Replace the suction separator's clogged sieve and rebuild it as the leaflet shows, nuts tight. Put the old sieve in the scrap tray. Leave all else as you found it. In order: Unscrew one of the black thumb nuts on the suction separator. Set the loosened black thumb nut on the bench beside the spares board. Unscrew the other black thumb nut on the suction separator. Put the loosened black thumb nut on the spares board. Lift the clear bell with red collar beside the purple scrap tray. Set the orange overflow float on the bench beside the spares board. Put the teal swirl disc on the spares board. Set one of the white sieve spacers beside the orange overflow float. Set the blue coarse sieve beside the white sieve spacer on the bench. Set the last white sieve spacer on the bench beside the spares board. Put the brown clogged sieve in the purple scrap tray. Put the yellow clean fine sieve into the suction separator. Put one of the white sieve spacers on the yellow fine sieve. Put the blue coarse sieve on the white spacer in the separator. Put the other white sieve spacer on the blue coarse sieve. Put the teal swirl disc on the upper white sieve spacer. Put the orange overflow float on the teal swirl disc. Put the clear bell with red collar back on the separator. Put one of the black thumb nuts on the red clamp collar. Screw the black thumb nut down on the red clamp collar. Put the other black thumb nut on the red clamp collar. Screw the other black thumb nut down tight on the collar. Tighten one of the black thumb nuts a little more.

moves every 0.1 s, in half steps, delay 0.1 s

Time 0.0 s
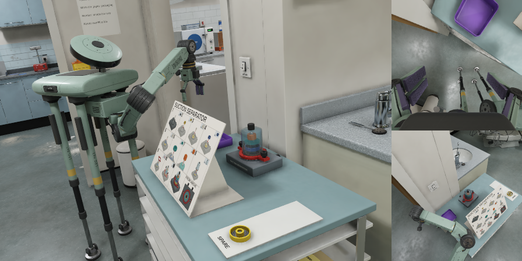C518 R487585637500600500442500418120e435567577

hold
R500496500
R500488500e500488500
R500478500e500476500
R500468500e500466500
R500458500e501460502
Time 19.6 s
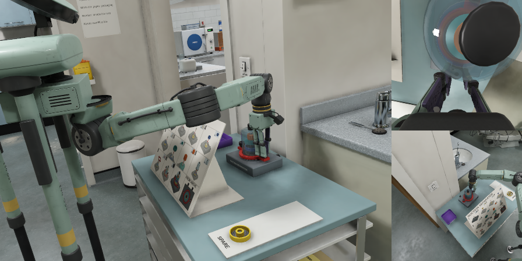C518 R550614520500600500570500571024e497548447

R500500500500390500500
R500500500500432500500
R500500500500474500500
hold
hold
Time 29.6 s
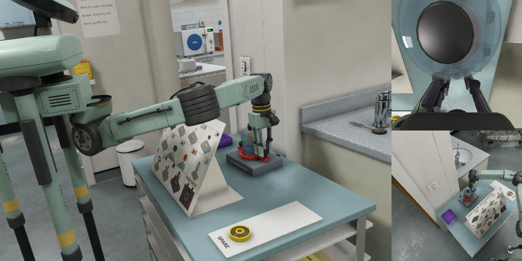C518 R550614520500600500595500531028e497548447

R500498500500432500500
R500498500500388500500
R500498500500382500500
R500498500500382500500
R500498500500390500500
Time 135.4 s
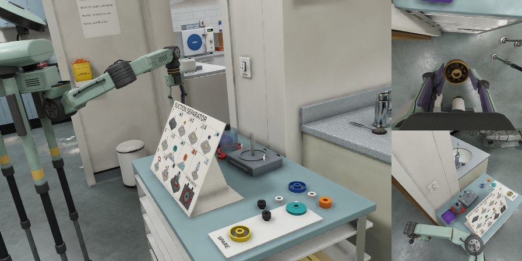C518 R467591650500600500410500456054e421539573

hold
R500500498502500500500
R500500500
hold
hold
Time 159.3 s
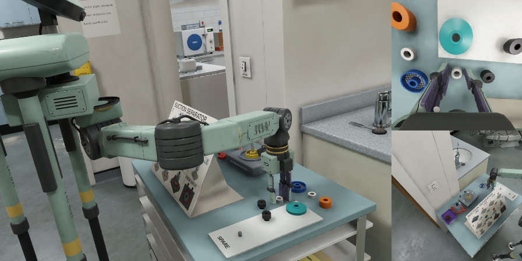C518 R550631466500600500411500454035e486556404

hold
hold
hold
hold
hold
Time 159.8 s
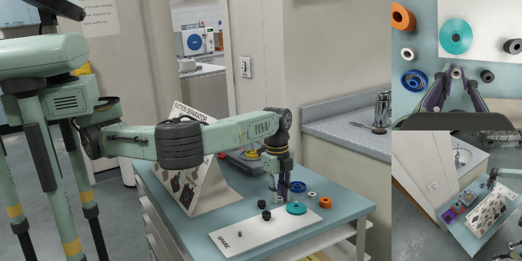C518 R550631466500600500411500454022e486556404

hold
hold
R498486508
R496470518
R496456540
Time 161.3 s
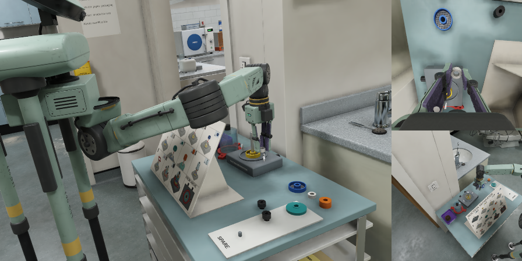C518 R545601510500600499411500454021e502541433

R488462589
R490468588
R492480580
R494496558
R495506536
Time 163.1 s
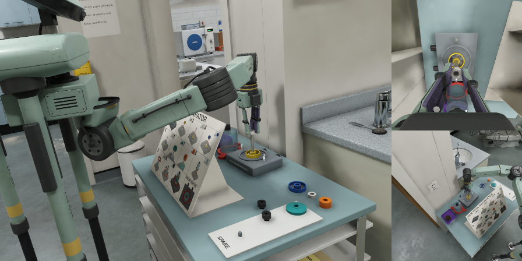C518 R542600535500600500411500454021e509541451

R500568500
R502562500
R500548500
R500530500
R500514500
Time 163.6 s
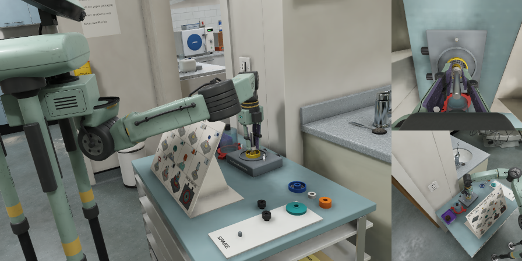C518 R542615535500600500411499454021e511548451

hold
hold
R500500500500500500514
hold
hold
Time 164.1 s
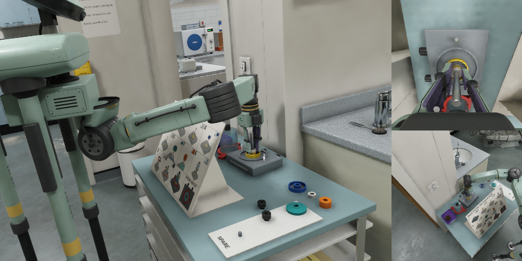C518 R542617535500600500411500454021e511548451

hold
hold
hold
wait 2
R500480500
R500458500
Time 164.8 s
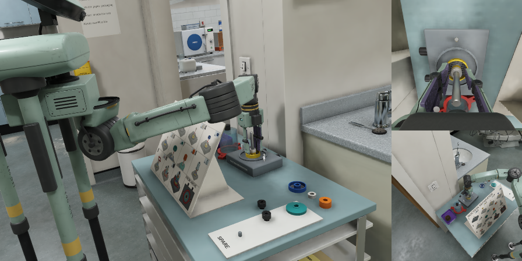C518 R542617535500600500411500454035e511548451

R500432500
R500420500500500500532
R500424498
R503440495
R511464478
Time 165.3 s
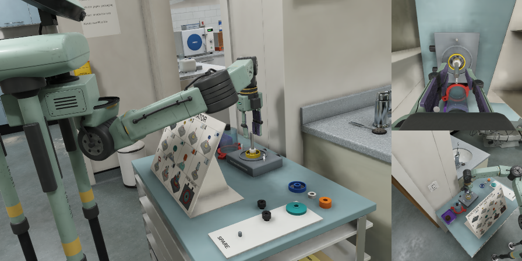C518 R542599535500600500411500454041e509540451

R521482457
R531506437
R540522422
R543536419
R543544417
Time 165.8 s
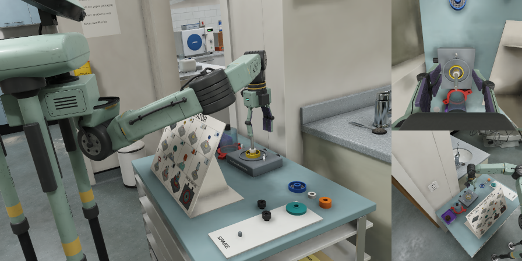C518 R550597520500600500411500454067e505541439

R541548419
R541550420
R539550420
R538550422
R538546424
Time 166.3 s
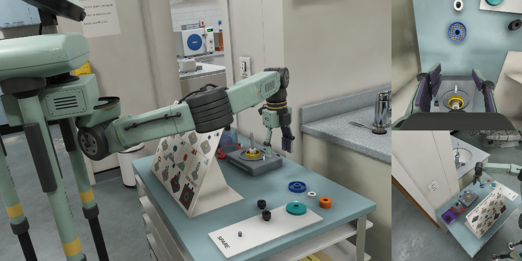C518 R560609500500600500411500454067e503548429

R537540430
R527530446
R518520463
R510510482
hold
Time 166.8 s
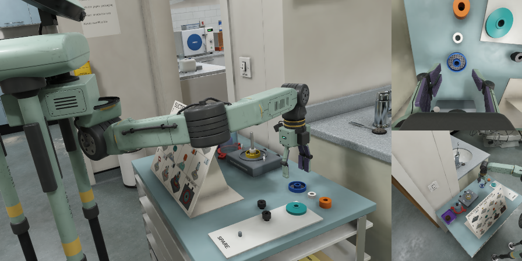C518 R568619483500600500411500454067e501554423

hold
hold
hold
hold
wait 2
R498522500
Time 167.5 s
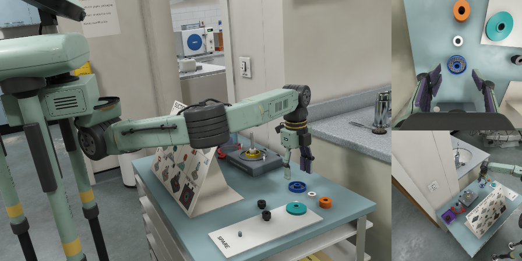C518 R568619483500600500411500454067e501554423

R498544498
R500552498
R500544500
R500524500
hold
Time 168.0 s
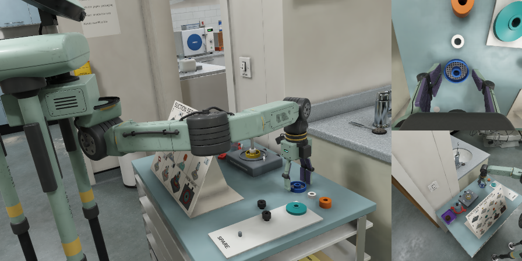C518 R568630482500600500411500454067e501559422

hold
R500500500500498500478
hold
hold
hold
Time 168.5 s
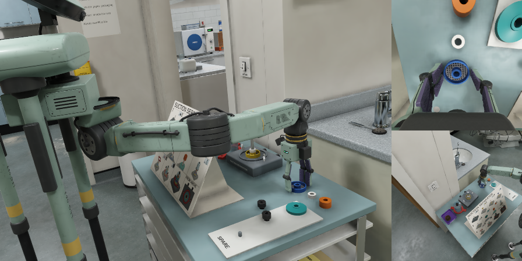C518 R568630482500600500412500453055e501559422

hold
hold
hold
hold
hold
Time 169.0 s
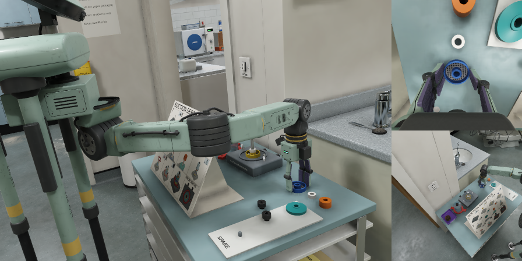C518 R568630482500600500412500453054e501559422

hold
R499480504
R496458509
R487436526
R477426544
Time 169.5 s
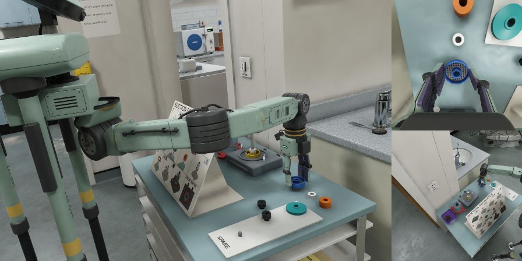C518 R568624484500600500412500453054e501557423

R469428561
R465432572
R462438578
R460446578
R459448581
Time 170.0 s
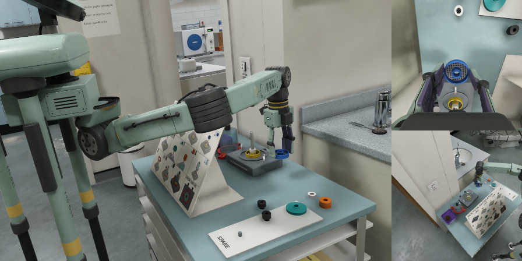C518 R559606502500600500412500453054e503547430

R459452581
R458456585
R459464583
R458472585
R462482578502502500500
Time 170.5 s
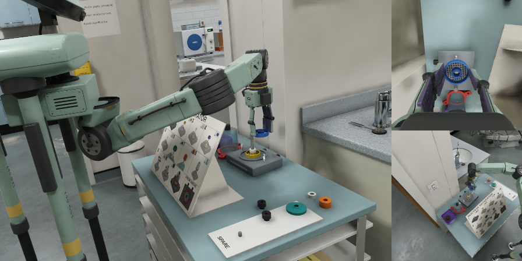C518 R547594525500600499412500453054e506539443

R472496556
R483508533
R493510515
hold
hold
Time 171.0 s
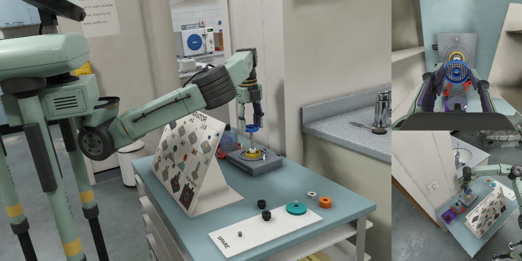C518 R542594536500600500411500454054e508538452

hold
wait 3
R500506500
R500514500
R500520500
R500524500
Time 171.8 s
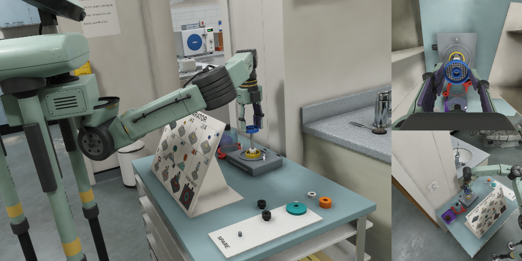C518 R542595535500600500411500454054e508539452

R500538500
R500552500e505516497
R500558500
R500556500
R500542500
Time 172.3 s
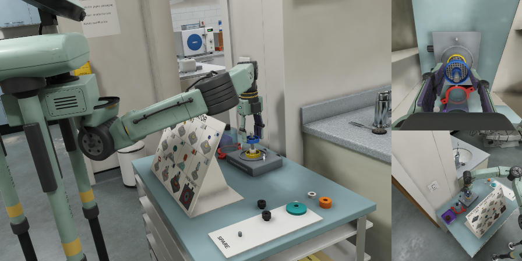C518 R542608535500600500411500454054e510545451

R498526500
R500512500
hold
hold
R500502500500500500513
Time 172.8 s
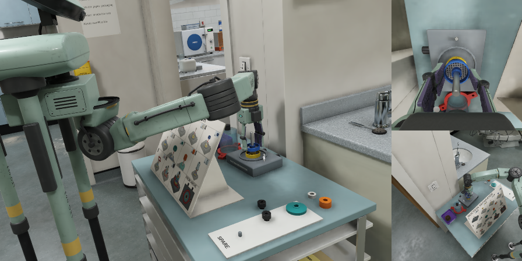C518 R542613536500600500411500454054e510546451

hold
hold
hold
R500498500
hold
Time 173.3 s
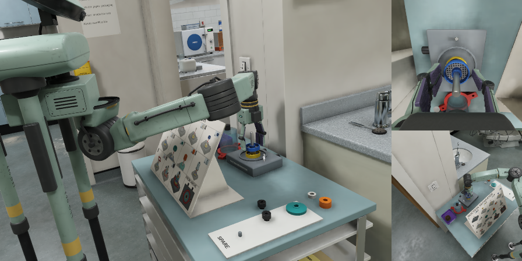C518 R542613536500600500411500454067e510546451

hold
hold
R500480500
R500458500
R500436500
R500426500500500500468
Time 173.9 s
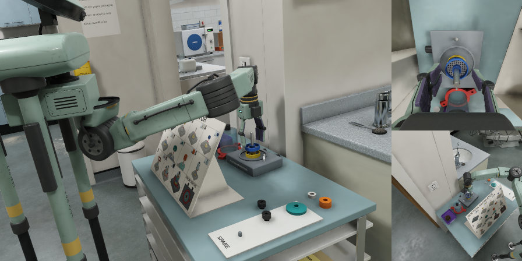C518 R542607535500600500411500454067e510544451

R503434495
R507456487
R517476465
R528494440
R540510422
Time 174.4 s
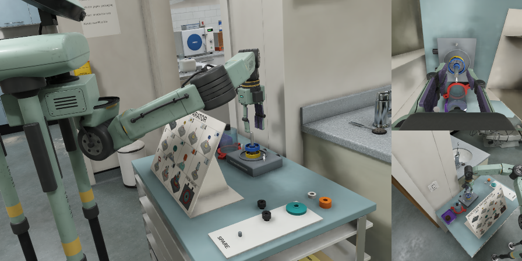C518 R545594528500600500411500454035e507538446

R544522415
R542532413
R542536413
R542540415
R543540417498500500500
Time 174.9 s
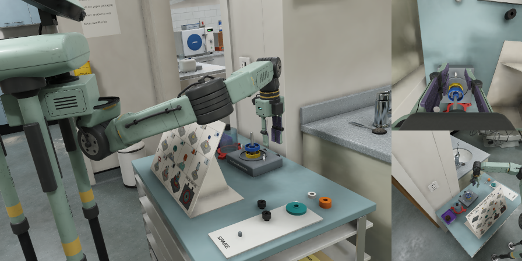C518 R556601507500600501411500454035e504543434

R541542417
R542542415
R541542417
R541542417
R541540417
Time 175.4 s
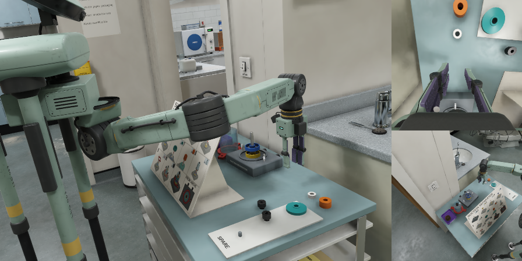C518 R567613484500600500411500454035e501550424

R537534426
R528524444
R518516463
R510508482
R503502495
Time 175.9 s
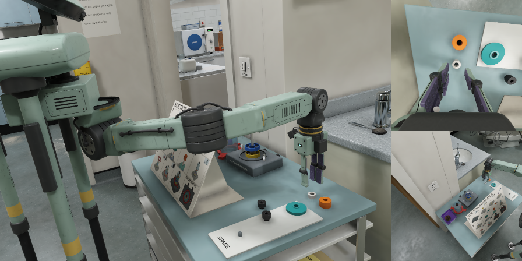C518 R575620468500600500411500454035e499555420

hold
hold
hold
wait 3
R500522500
R500544498
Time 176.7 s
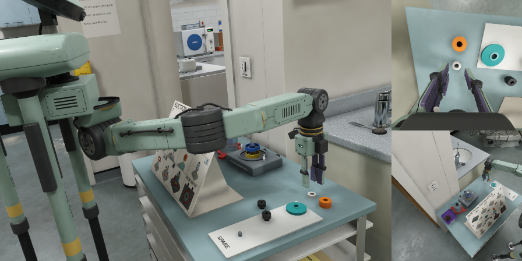C518 R575620468500600500411500454035e499555420

R500552498
R500542500
R500524502
R500508500
hold
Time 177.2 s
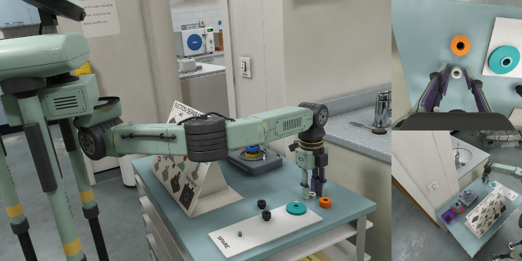C518 R575631468500600500411500454035e500561419

R500500500500500500478
hold
hold
hold
hold
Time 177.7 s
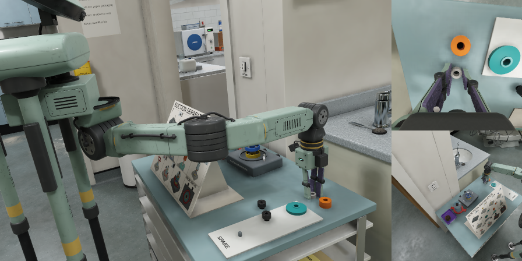C518 R575631468500600500411500454022e500561419

hold
hold
hold
hold
hold
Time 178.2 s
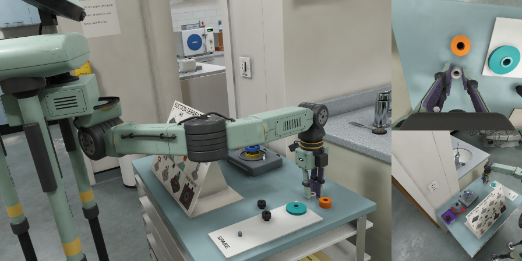C518 R575631468500600500411500454021e500561419

R497480505
R493460515
R480446537
R469442561
R462442576
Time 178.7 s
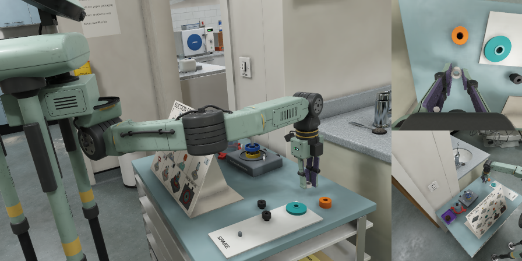C518 R571620476500600500411500454021e499555421

R461446580
R461448584
R459450583
R457454583
R458454585
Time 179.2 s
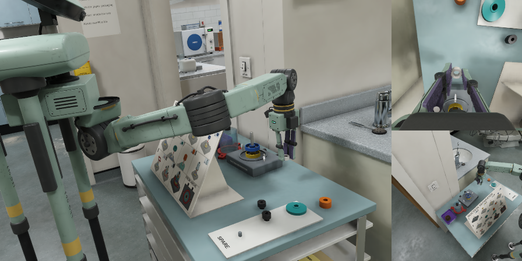C518 R561607496500600499411500454021e502548427

R458456587
R458460585
R455462589
R456466587
R458474585
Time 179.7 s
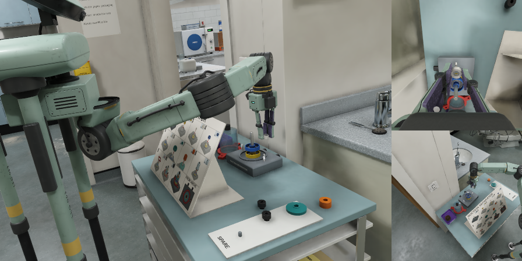C518 R550596520500600500411500454021e505541439

R462484578
R472498558
R482508537
R493508515
R497504504
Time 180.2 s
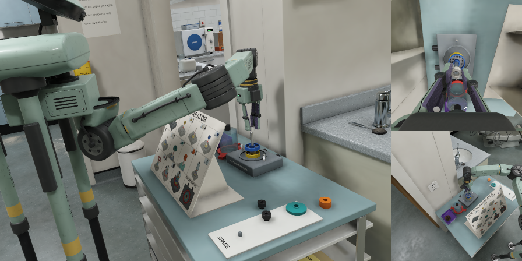C518 R542594536500600500411500454021e508538452

hold
hold
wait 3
R500508500
R500516500
R500524500
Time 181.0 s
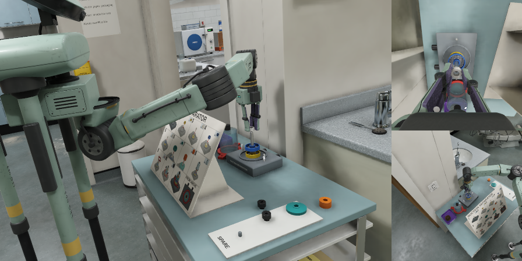C518 R542596536500600500411500454021e508539452

R500530500
R500546500
R500556500
R500550500
R500530500
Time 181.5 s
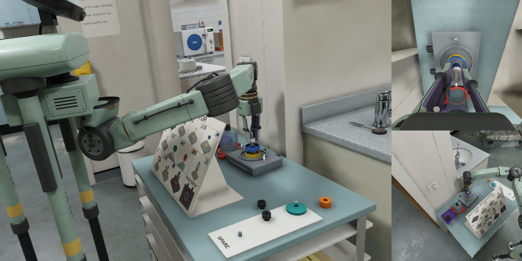C518 R542607535500600500411500454021e510544451

R500514500
hold
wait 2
R500500500500498500514
hold
hold
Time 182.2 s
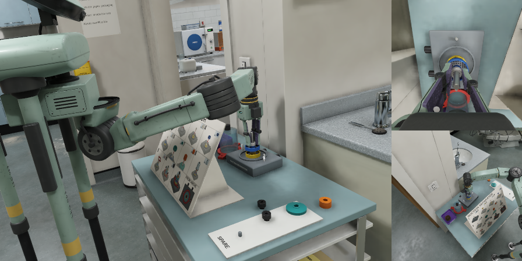C518 R542610536500600500411500453022e510546451

hold
hold
hold
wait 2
R500478500
R500456500
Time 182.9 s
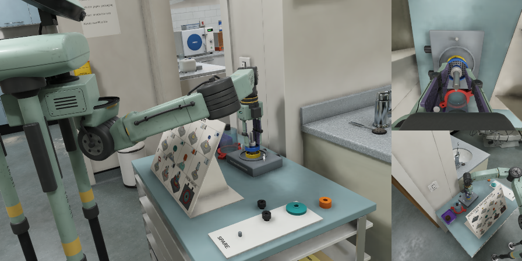C518 R542610536500600500412500453036e510546451

R500438500
R500438498500502500534
R504450482
R508468463500500500500
R514488433
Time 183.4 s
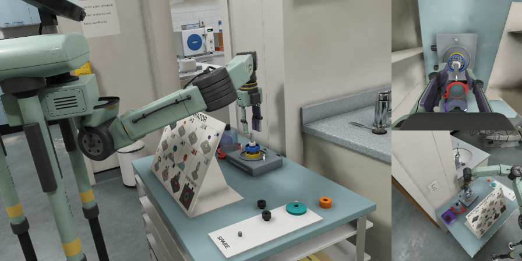C518 R542595533500600500411500454045e507539448

R516504409e476496428
R519518398
R521524396
R520530400
R521534398
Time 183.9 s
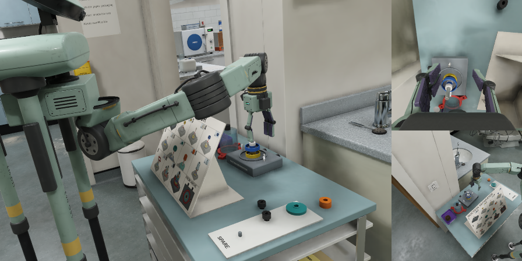C518 R546597511500600500411501454070e502540432

R518536400
R520538400
R520538400
R518538402
R518538400
